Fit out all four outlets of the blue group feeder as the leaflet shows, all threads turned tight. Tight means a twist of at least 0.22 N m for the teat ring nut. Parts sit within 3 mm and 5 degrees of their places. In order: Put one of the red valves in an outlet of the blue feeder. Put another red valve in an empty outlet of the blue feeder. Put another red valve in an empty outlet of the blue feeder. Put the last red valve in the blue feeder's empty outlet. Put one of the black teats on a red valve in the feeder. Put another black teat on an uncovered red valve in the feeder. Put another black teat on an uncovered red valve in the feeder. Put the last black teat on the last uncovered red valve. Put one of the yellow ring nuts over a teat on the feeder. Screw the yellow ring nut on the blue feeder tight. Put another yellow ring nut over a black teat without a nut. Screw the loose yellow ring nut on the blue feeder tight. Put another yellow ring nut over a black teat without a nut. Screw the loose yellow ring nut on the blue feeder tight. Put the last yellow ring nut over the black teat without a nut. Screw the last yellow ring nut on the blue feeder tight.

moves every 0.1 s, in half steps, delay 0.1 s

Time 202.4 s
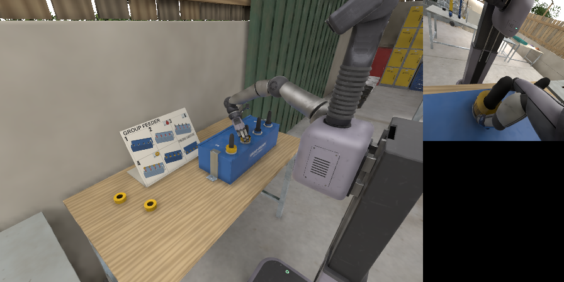C530 R544634491537593497493500400045t514511604i521568605m506569605r492534550e571560469

R500498506500630500500
R501498504500630500500e595444516
R501498504500630500500r500501499
R501498504500632500500
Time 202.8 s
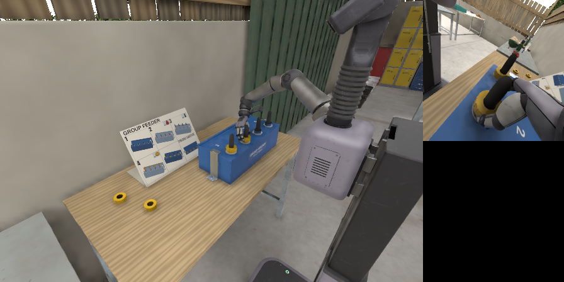C530 R545634491524593471423500436045t514511605i521568605m506569605r492534549e587554474

R503498503500632500500
R503498503500630500500i498490499m500491499r500501499e600442478
R504500502500628500500
R504500502502626499500
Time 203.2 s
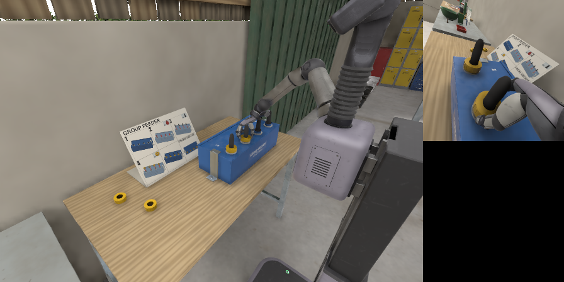C530 R545634491495592462401499511045t514509604i521567606m506567605r492536548e605543472

R504500499500618497500
R504500499500608497500t499524496i499493499m499494498
R503502497500600497500
R503500495500600497500
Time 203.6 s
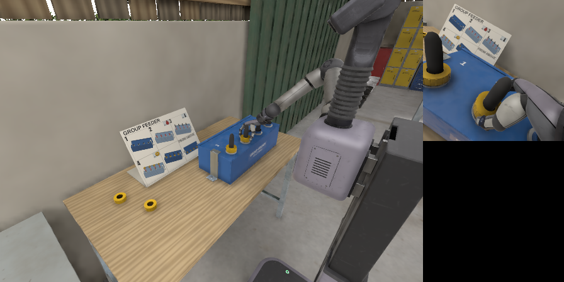C530 R545634491472592474433500574045t513509604i520566606m506567605r492536547e624543470

R502500496502608496500
R502500496503618497500
R502500496503626497500
R499500496504628499500
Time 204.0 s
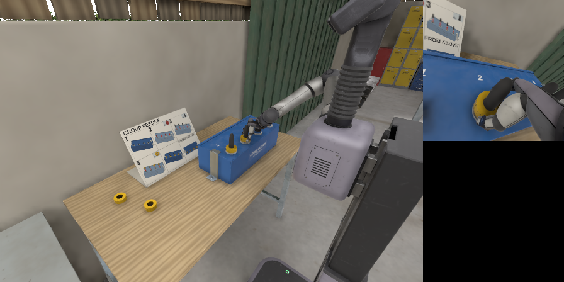C530 R545634491463593493485502599045t512509604i521567605m505568605r492536547e629554474

R498500494503630497500
R498500494503630497500
R496500493502630499500t503523496i498492499m500493499
R495500494502630499500
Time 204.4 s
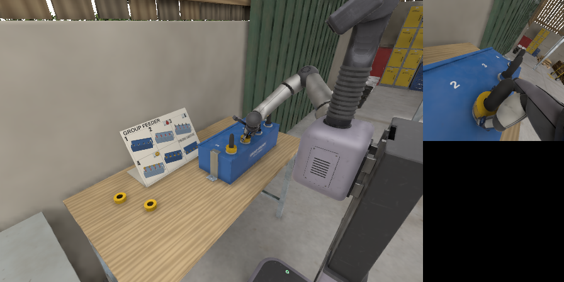C530 R545634491472593525568501573045t511509604i520566605m505567605r492536547e603551476

R495500494502630499500
R493500495500630497500
R492500497500630497500
R492500497499630498500e446536489
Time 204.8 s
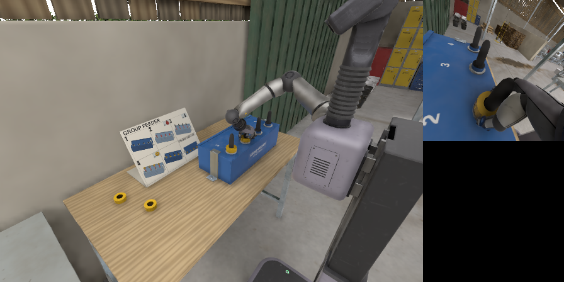C530 R545635490499593537600500501045t511509604i520567605m505568605r492536547e586556475

R492500499500630500500
R492500499502630499500
R491500502502628499500
R493500504500628500500
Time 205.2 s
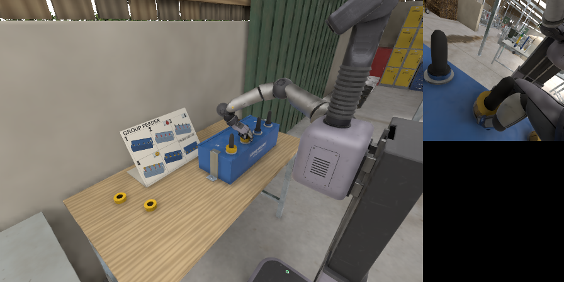C530 R545635490527593526569500428045t512510604i520568605m505569605r492536547e578564474

R494500505500628500500
R495500504500630500500
R497500505500630500500
R498500504500630500500e608516534
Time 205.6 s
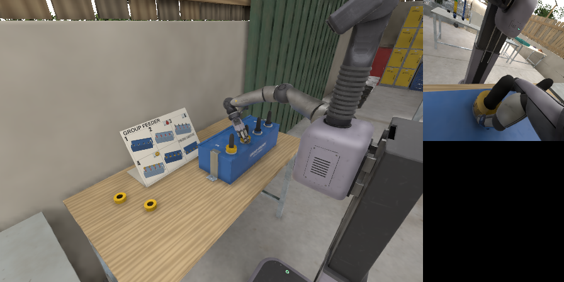C530 R545635491537593498496500400045t514511604i520568605m505569605r492536547e582570477

R500500506500630500500
R500500506500630500500
R501500504500630500500
R503500503500626500500e648496491
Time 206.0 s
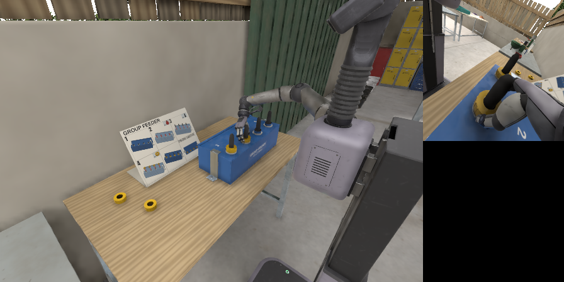C530 R545635491525593472426500433045t514511604i520568605m506569605r492536547e603571481

R503500503500616500500
R501500502500602500500t499521496i498489498m500491498
R501500502503584500500
R498498501503566500500
